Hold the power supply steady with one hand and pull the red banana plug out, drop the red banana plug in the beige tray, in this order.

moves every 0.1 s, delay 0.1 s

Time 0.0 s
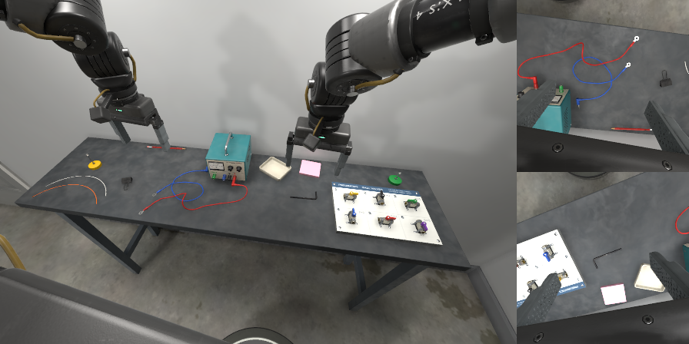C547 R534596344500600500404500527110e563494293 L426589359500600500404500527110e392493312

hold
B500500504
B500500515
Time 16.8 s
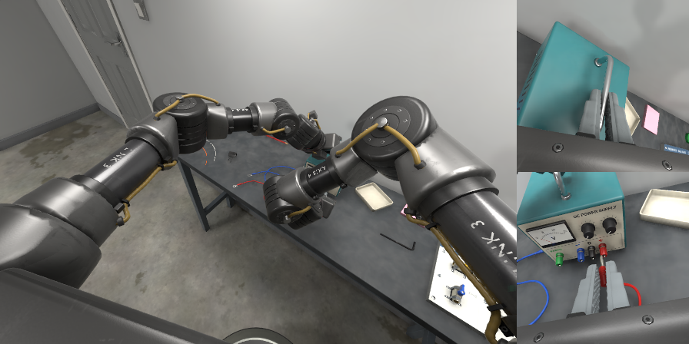C547 R552637356548557566581500441010e551548312 L567621386569564532570450449008e460562344

R516494494498500502500 L500500500
R528489491497500502500 L500499500
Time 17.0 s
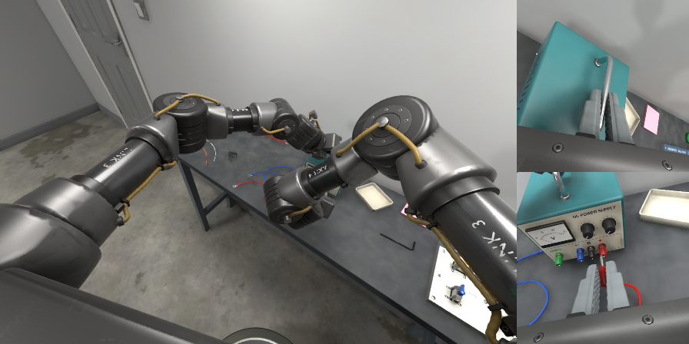C547 R554637355548558566581500441010e555546312 L567621385569564532570450449010e460562344

R536486488496501503500e534472499 L500497500500501500515
R544486489496501503500e543470497 L496493497500500500500
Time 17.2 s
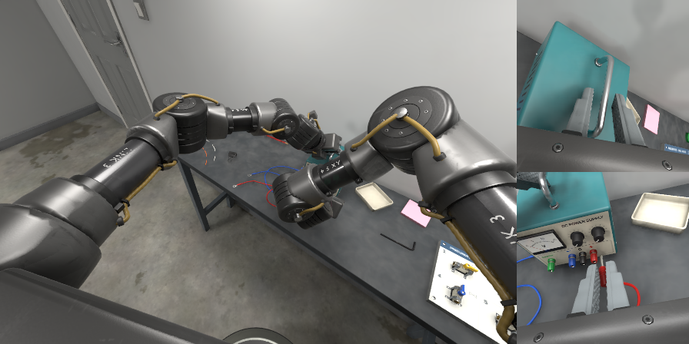C547 R560634352547560565581500441010e562541311 L566621385570564532570450449032e460562344

R548489494495500503500e555473493 L490489494500500500507
R550496505495500504500e563484490 L481483492
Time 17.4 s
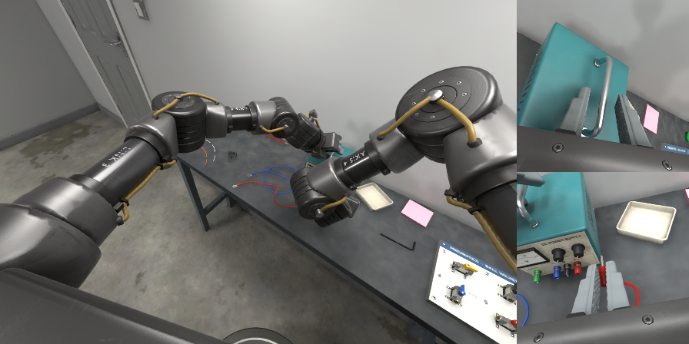C547 R570632350546563562581500441010e573535310 L565619385569564532570450449038e457560345

R547503515495500504500e572502486 L474479490500500500509
R544508522496500503500e577518481 L467475493
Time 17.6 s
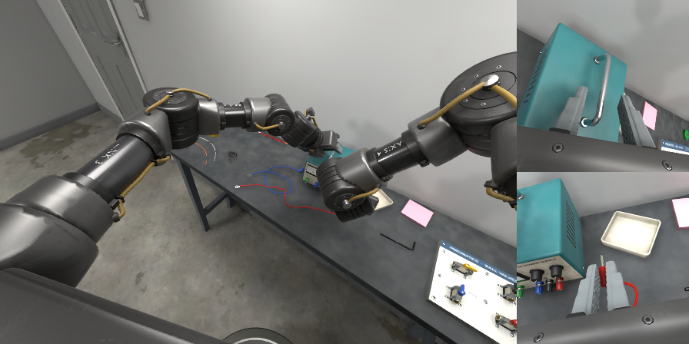C547 R580631352544567560581500441010e587534308 L561615383570564532570450449046e451557347

R541513524496500503500e568528479 L462477495499500500508
R535518520497499502500e552533481 L461478498
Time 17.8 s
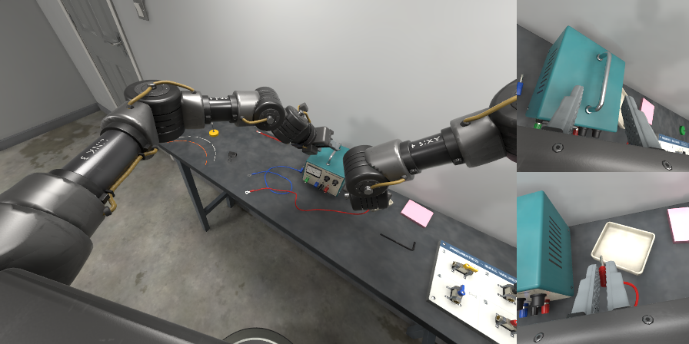C547 R589633357543570557580500441010e601540303 L553610381569564533570450449055e442554347

R527522515499499502500e538533484 L464481499500501500504
R517522508500500501500e520527489 L473487500
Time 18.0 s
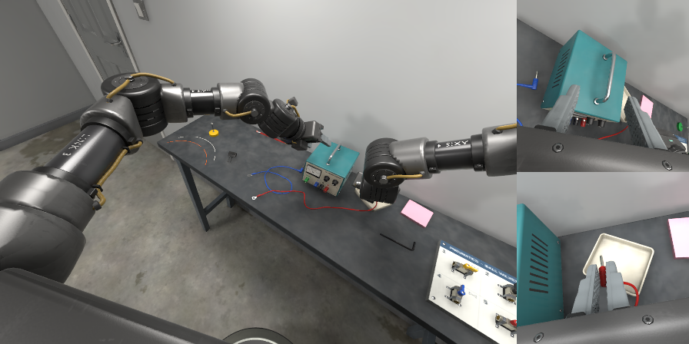C547 R596637361542572556581499441010e609547300 L545606381570564532570450449060e434551348

R509518503 L482492500
R503512500 L491497500
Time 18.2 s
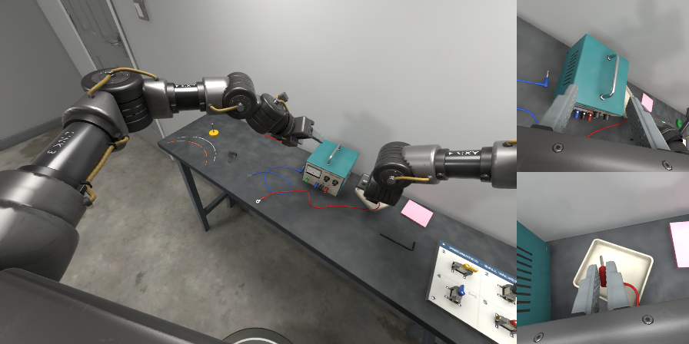C547 R599641362541572556580500441010e611551299 L540603381570564532570450448060e430550347

L497497501
hold
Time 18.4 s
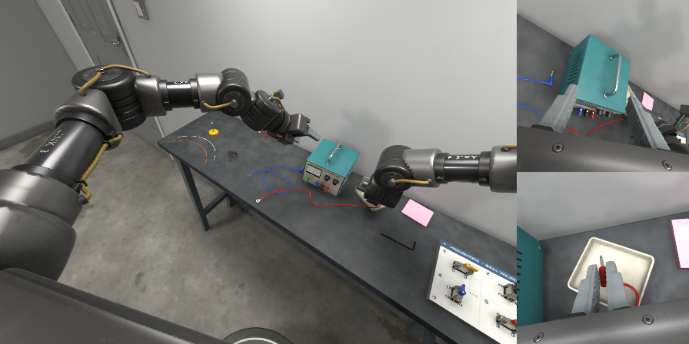C547 R600643362541572556581500441010e612551298 L539602381570564532570450448060e429550347

hold
hold
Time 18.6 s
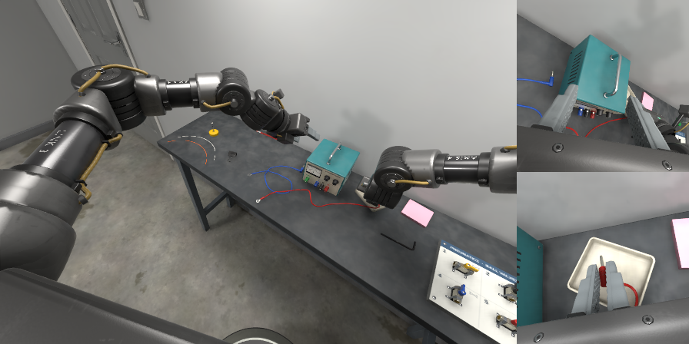C547 R600643362541572556581500441010e612551298 L539602382570564532570450448060e429550347

hold
hold
hold
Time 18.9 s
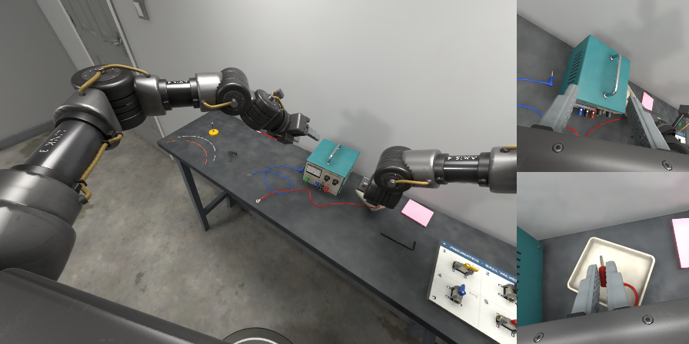C547 R600643362541572556581500441010e612551298 L539602382570564532570450448060e429550347

hold
R500502500
R501505500
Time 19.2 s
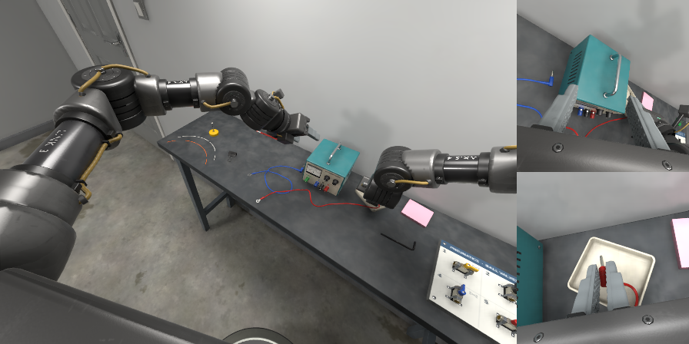C547 R600643362541572556581500441010e611552299 L539602382570564532570450448060e429550347

R502507500
R502507500500500500515
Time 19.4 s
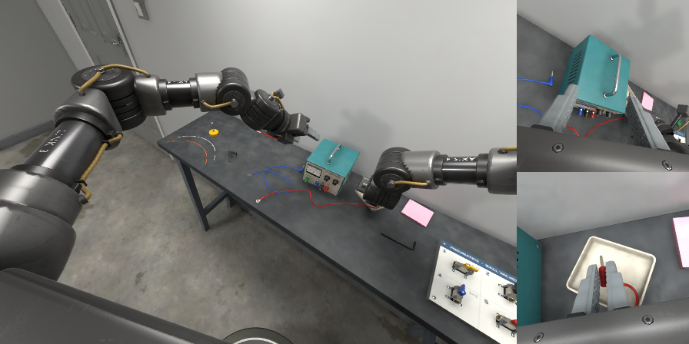C547 R600645362541572556580500441010e612553298 L539602382570564532570450448060e430550347

R501505500500500500514
hold
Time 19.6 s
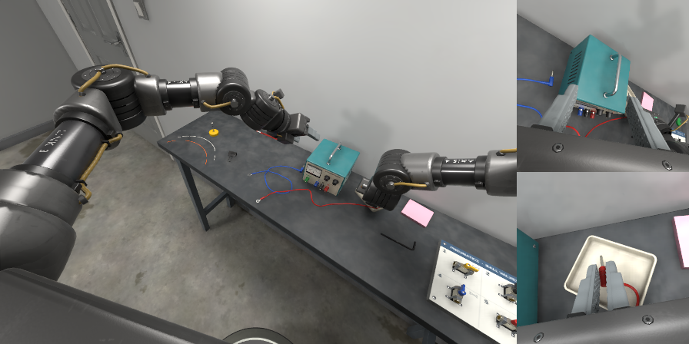C547 R600646362541572556580500441020e612553298 L539602382570564532570450448060e429550347

hold
R500498500
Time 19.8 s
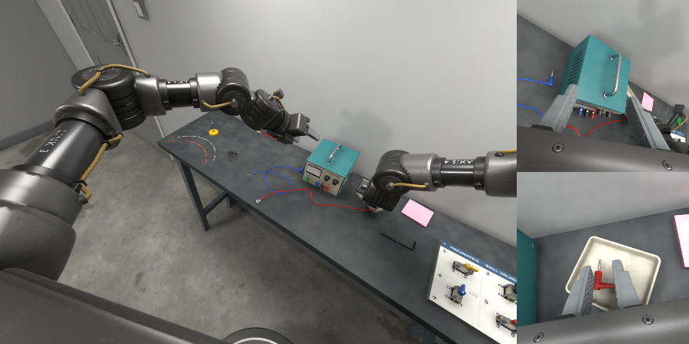C547 R600646362541572556580500441024e611554298 L539602382570564532570450448060e429550347

R499493499
R498486497500500500508
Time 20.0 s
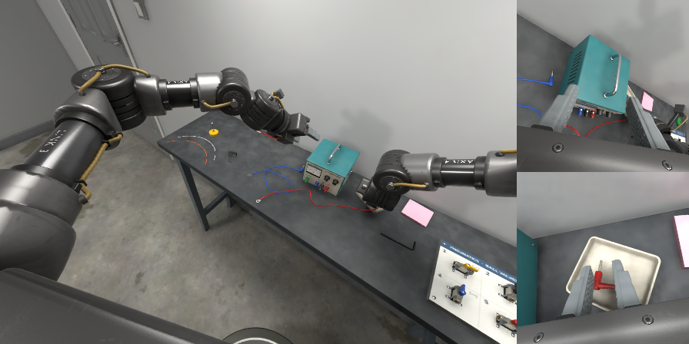C547 R600645362541572556580500441024e612553298 L539602381570564532570450448060e429550347

R496477494
R493469491500500500517
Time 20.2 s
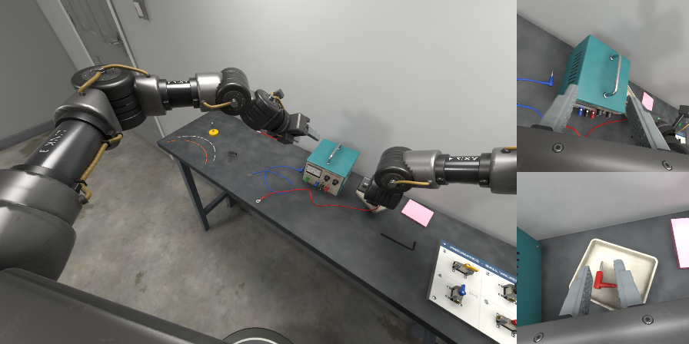C547 R600641361541572556581500441032e612550298 L539602381570564532570450448060e429550347

R489463486
R487462482500500500511e496471500
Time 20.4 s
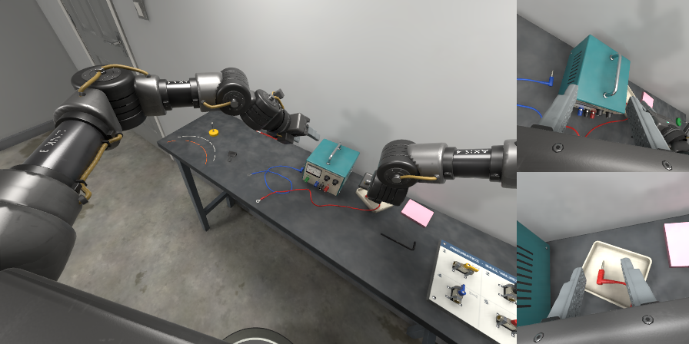C547 R597633358541572556581500441045e613545298 L539602382570564532570450448060e429550347

R487466481e492469501
R487470483499500500505e485465503
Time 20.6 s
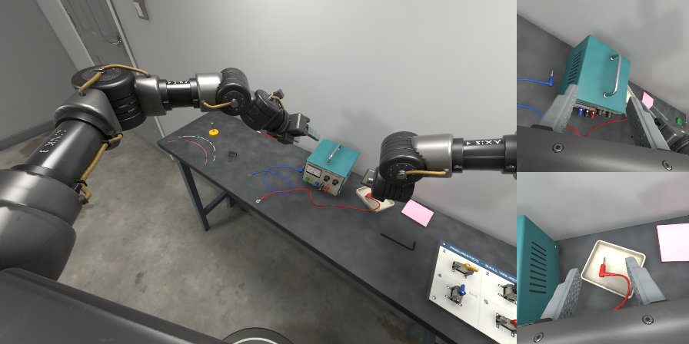C547 R595626354541572557581501441056e611538298 L539602382570564532569450448060e429550347

R490478487e484471503
R494485491e486477502
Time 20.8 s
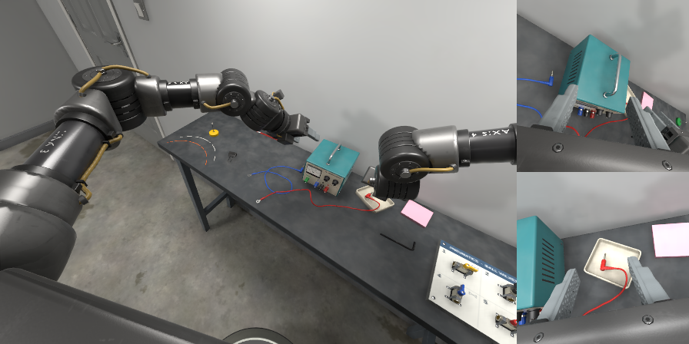C547 R592621352541572556581500441061e608532298 L539602382570564532569450448060e430550347

R497493495
hold
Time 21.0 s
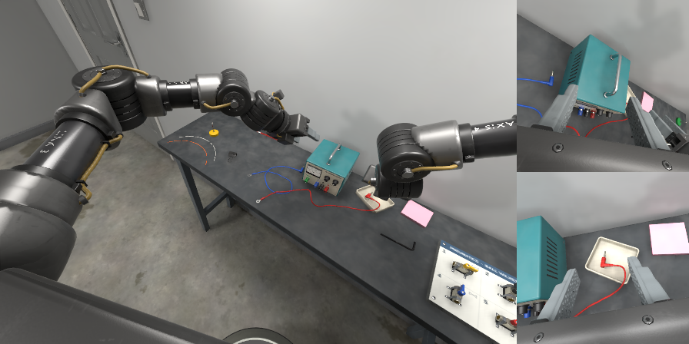C547 R592619350541572556581500441061e607529298 L539603382570564532569450448060e430550347

hold
hold
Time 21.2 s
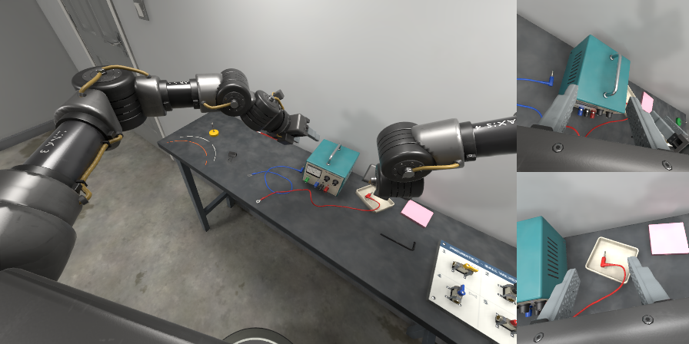C547 R592619350541572556581500441061e607529298 L539603382570564532570450448060e429550347

hold
hold
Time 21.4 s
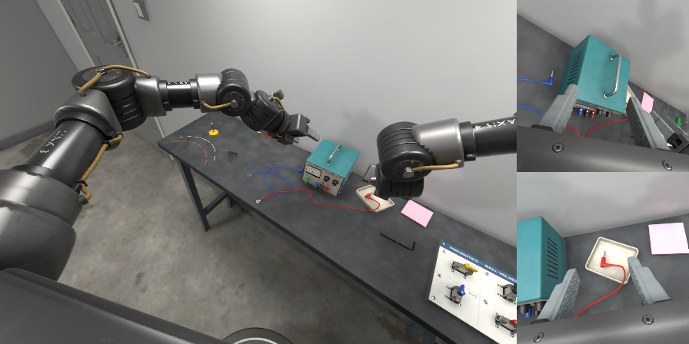C547 R592619350541572556581500441061e607529298 L539603382570564532570450448060e429550347

hold
hold
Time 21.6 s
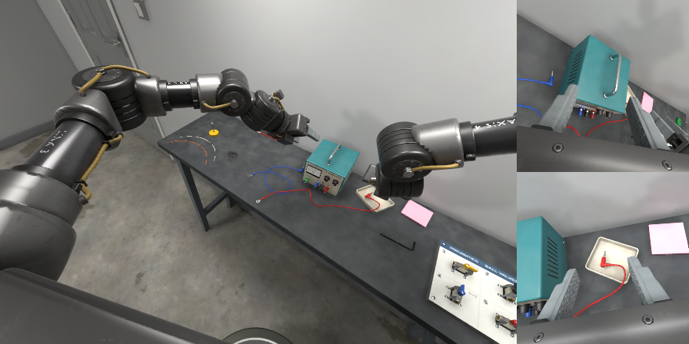C547 R592619350541572556581500441061e607529298 L539602382570564532570450448060e430550347

hold
hold
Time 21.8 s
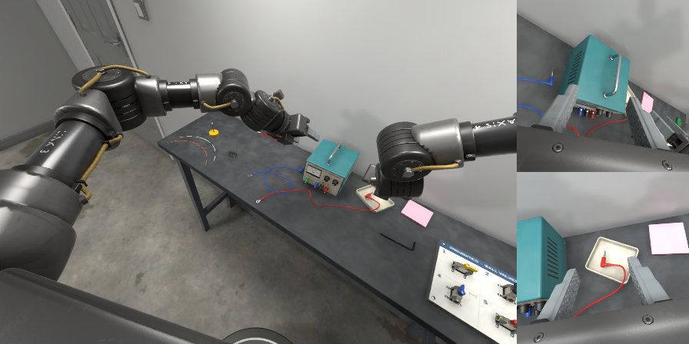C547 R591619350541572556581500441061e607529298 L539603382570564532570450448060e429550347

hold
hold
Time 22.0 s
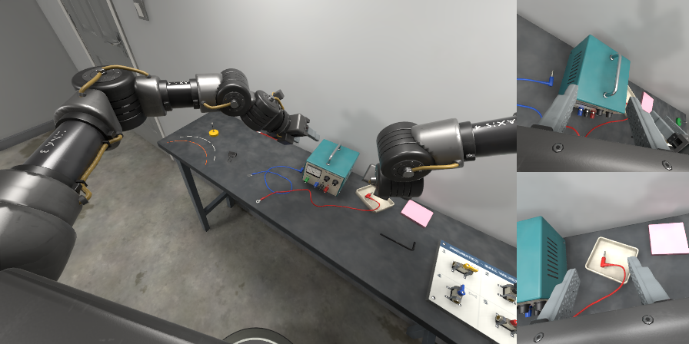C547 R591619350541572556581500441061e607529298 L539603382570564532570450448060e429550347

done
